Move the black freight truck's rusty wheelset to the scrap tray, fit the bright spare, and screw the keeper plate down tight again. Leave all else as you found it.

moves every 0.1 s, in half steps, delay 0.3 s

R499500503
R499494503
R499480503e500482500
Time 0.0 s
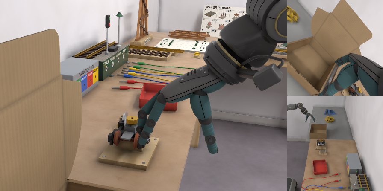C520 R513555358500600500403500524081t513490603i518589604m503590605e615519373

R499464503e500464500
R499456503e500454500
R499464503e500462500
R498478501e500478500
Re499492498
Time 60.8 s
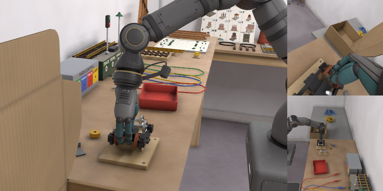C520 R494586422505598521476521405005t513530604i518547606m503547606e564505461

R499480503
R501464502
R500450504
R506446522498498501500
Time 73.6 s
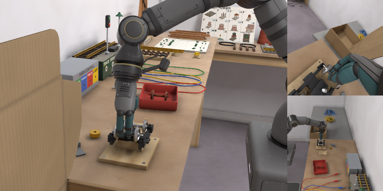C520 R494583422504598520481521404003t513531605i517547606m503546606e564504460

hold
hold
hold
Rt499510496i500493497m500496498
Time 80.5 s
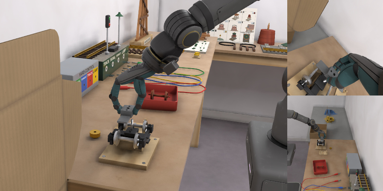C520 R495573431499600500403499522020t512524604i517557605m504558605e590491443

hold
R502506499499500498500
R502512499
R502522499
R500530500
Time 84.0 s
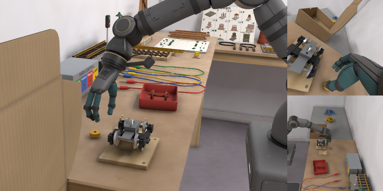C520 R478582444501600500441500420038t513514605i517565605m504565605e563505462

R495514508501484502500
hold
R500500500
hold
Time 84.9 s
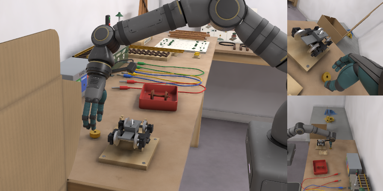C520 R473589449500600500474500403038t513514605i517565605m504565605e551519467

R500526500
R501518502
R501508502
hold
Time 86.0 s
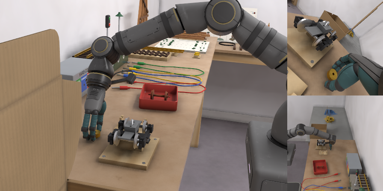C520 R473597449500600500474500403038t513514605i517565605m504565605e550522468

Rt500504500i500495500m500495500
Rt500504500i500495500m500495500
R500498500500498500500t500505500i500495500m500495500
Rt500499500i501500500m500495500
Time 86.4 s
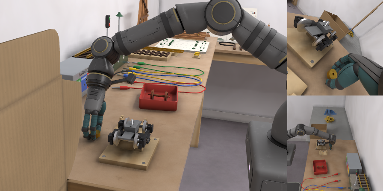C520 R473597449500600500474500403028t513520605i517560605m504560605e550522468

Rt500502500i500498500m500500499
Rt501512497i500493498m500498499
R501498502t502521493i499487496m500496498
R501490502t502519494i499488496
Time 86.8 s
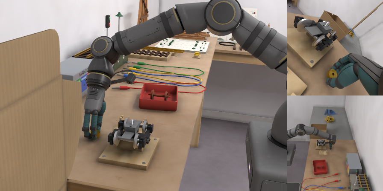C520 R473596449500600500475500403022t513521605i518556606m504555605e550523468

R503478501500496500500t502518494i499487496m500494498
R505460497500478500500i500486496
R510444494500456500500t501518494
R520438486499434498500i500485495
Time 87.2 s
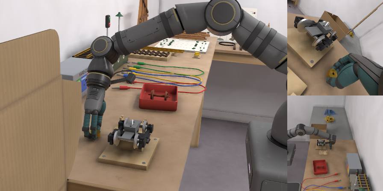C520 R473596449500600501475500403019t513524604i518556606m503555605e550522468

R530440480499422498500t502519494m501494498
R537446473499414498500t503522493i498484495m501493498
R542454472500412500500t503524491i498483494m500492497
R544460469500410500500m500492497
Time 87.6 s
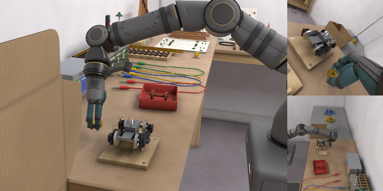C520 R474588448500600500497500400019t512524604i519556606m503555605e548524467

R546466468500410500500
R548470464499410498500
R552472462499410498500
R554476462502416499500
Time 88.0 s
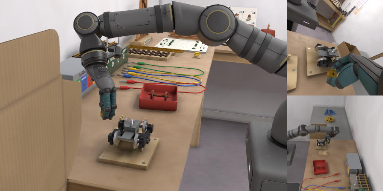C520 R481580443499600500547501412019t512524604i518556606m503554605e544528461

R553482463502428499500
R543492471500446500500
R531498479499464498500
R517502490499480498500
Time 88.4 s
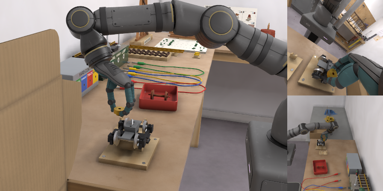C520 R488575437500600500582500443019t512524604i518556606m503554605e544527454

hold
R503500501
hold
R501498502
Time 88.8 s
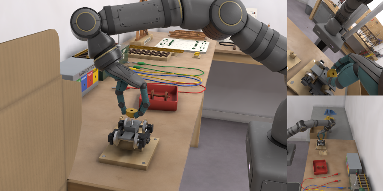C520 R496574432500600500596500473019t512524604i518556606m503554605e546522451

hold
R498500501
R498502501
R498508501
R501512502
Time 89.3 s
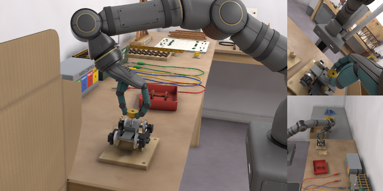C520 R496574432500600500596500474019t512524604i518556606m503554605e546522451

R501514502
R501512502
R501508502
hold
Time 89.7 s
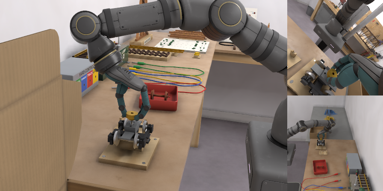C520 R496575432500600500596500474019t512524604i518556606m503554605e546522451

hold
R499498503
hold
hold
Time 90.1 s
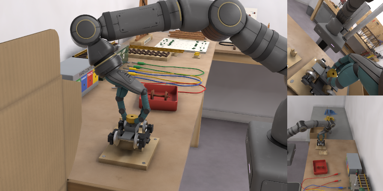C520 R496577432500600500596500473019t512524604i518556606m503554605e546523452

R499498503501506502500t503518494i499486496m501494498
R499498503501514502500t501506499i500495499m500498500
R499498503500532500500t500501500i500499500m500499500
R499500503500550500500t500501500i500499500
R499500503500580500500
R501500502500606500500
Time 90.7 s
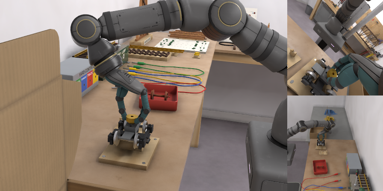C520 R496577432500600500596500472019t512524604i518556606m503555605e546522452

R502498503498622501500
R502498503498628501500
R502498503498630501500t501503499i499497499
R501500502500630500500t501504499m500497499e590424490
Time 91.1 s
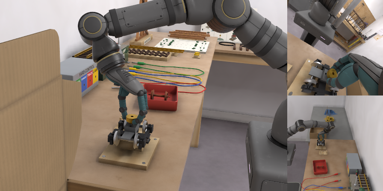C520 R496577432500600501576500435022t511522605i518557606m503555606e550517457

R501500502500630500500t502505499i500497499
R501498502500630500500i500495499
R502498503498630501500t502511498i500492498m500497499
R502498503498626501500t503518495i499488497m501494498
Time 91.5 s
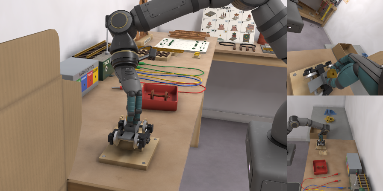C520 R496577432500600500510501400022t511522605i518557606m503555606e564504460

R501500502498616501500t503522493i499485495m501493497
R503500501500604500500t503519494i499486496
R503500501500594500500t503516495i499488496m500494498
R503498501500580500500t503514496
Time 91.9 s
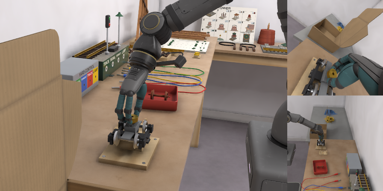C520 R496578432500600500437500422020t511523605i518556606m503555605e580494453

R502498499500570500500t503513496i499489497
R502498499500564500500i499488496
R502500499500564500500
R501500497501570502500t502514496i499487496
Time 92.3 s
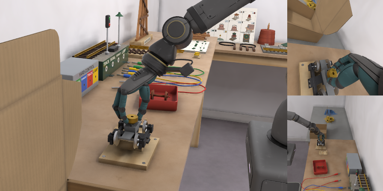C520 R496578432501600500406501465019t511524604i518557606m503555605e588491447

R500498500503578501500
R498498501503586501500t503517495i499485496m501493497
R497498499503600501500m501492497
R497498499503616501500
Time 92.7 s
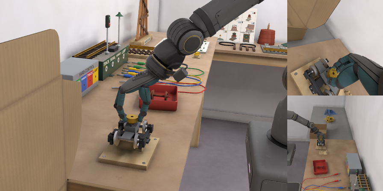C520 R497578431501600499400501510019t511524604i518557605m503555605e589491445

R497498499503626501500t503517495i499486496m500493498
R497498499503628501500t503515495i499488496m500494498
R498498501502628499500t503514496i499490497m500495498
R498500501502628499500t504512497i499491498m500496499
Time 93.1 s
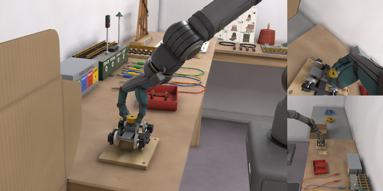C520 R496578431500600499422501563019t511524604i518556606m504555605e583493441

R498500501502628499500t504511497i500492498
R498500501502628499500
R498500501502628499500m501497499
R498500501501624497500t503510498i499493498
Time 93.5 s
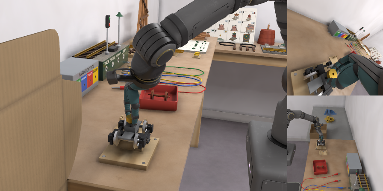C520 R496578431500600499488501599019t510523604i518556606m503554605e569500435

R498500501501606497500
R497500502501580497500t503511497i499491497m500496498
R498498501499546498500t504512497m500495498
hold
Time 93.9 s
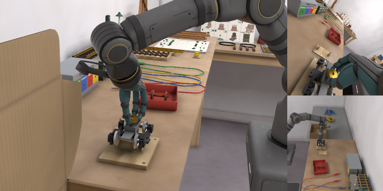C520 R496578431499600500560501580020t511523604i518556606m503555606e556512431

R499498503500506500500t504514496i499488497m500494498
Rt503517495i499486496m500493498
hold
Rt502512496i499490497m501496498
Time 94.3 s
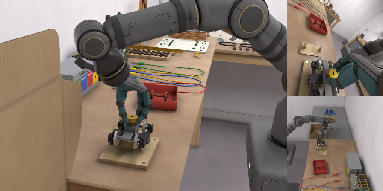C520 R496578431500600500584500554020t511523604i518556606m503555605e550518432

R499498503499496498500t501503499i500497499m500499499
R499498503499490498500t500499500i500501500m500501500
R499498503500472500500t500499500i500502500m500502500
R499500503500450500500t500498500i500502500m500502500
R501500502500418500500t501498500i500502500m500503500
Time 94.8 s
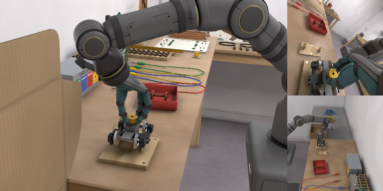C520 R496578431500600500585500553020t511523604i518556606m503555605e550518432

R501500502500392500500t501494500i500506500m500507500
R502498499500378500500t501493500i500506500m501509500
R503496501500372500500m501506500
R503498501500372500500
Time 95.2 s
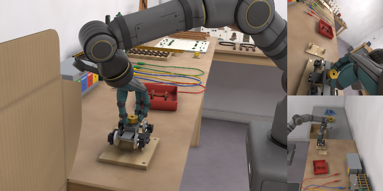C520 R496578432500600500568500574025t511521604i518559606m503558605e554514431

R501498502500372500500
R501500502500372500500
R501500502500372500500
R503500501500372500500
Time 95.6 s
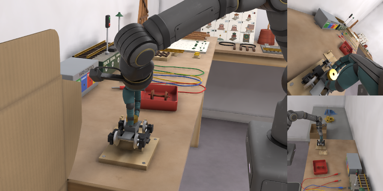C520 R496578431500600499499501600038t512514604i518565606m504565605e567502433

R503500501500376500500
R501500502500390500500
R501500502498404501500
R498498501498416501500
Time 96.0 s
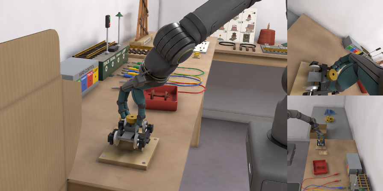C520 R496578432501600500436501577038t512514604i518565606m504565605e581494440

R498498501498424501500
R497498502501430502500
R498498504501434502500
R498500504501434502500e488504526
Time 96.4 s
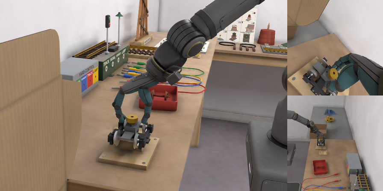C520 R497578431501600500401501517038t512514604i518565606m504565605e589491444

R498500501498424501500
R498498501498410501500
R497496499498396501500
R496496500498384501500
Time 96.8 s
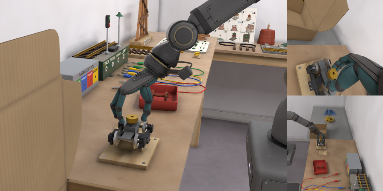C520 R497578432501600501403501476038t512514604i518565606m504565605e588491447

R497498502498376501500
R498500504497372499500
R500500504497372499500
R500500504500372500500
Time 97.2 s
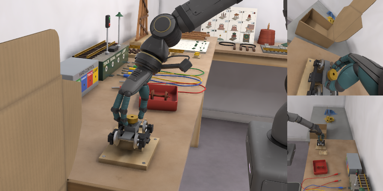C520 R496578431500600501426501433038t512514604i518565606m504565605e581494455

R501500502500372500500
R501500502500372500500
R501502502502372499500
R499500503502372499500
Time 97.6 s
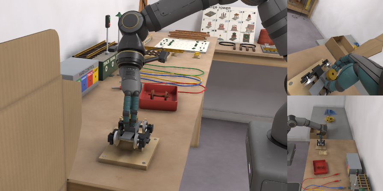C520 R496578431500600500503500400038t512514604i518565606m504565605e565504464

R500500500502382499500
R500498500502404499500
R502498499500432500500
R501498502500462500500
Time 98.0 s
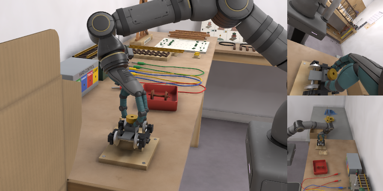C520 R496578432499600500572500431038t512514604i518565606m504565605e551518462

R501498502
hold
hold
Rt501503501i500496500m500497500
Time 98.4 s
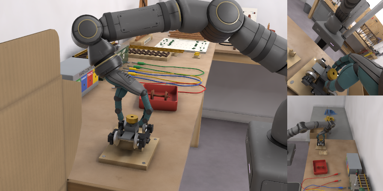C520 R496578432500600500595500469038t512514604i518565606m504565605e545524455

R500500500500502500500t501508501i500493500m500492500
Rt501510500m500489500
Rt500506500i500493500m500494500
R501498502500502500500t500502499i500497499m500499499
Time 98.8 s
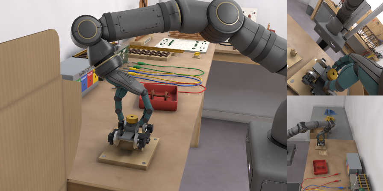C520 R496578432500600500596500473036t512515605i518563606m504564605e545524455

Rt501513496i499491497m500497498
R499498503500506500500t503527490i499483494m500492497
R501498502500510500500t505538481i499475489m500488495
R501498502500528500500t506541476i499471486m500486494
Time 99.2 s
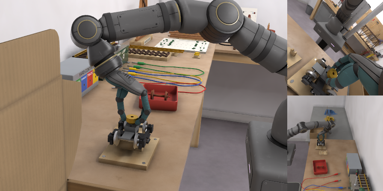C520 R496578431500600500596500472023t513521605i518557606m504557605e545524455

R501498502500548500500t506540477
R501498502500580500500t505536481i501473488m501489495
R503498501500604500500t504530487i500478492m501491497
R503498501500620500500t503523491i500483494m501494498
